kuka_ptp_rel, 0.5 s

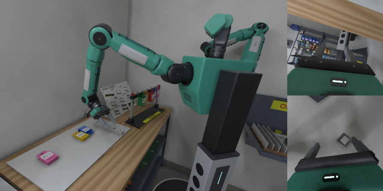R joints 155 34 -121 138 -69 114 -94, 362 -284 552, 25 -78 -57, 25 63 -74, 110. L joints -6 115 -65 104 -36 71 15, 105 579 185, -52 -59 -62, 79 -60 -10, 65. Torso joints 794. Base. Camera -608 605 608, 91 -27 -31, -25 -96 9

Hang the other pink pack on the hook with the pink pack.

L: PTP_REL {A1 5.38, A2 -1.76, A3 -10.62, A4 -11.06, A5 1.03, A6 -15.36, A7 -13.10}
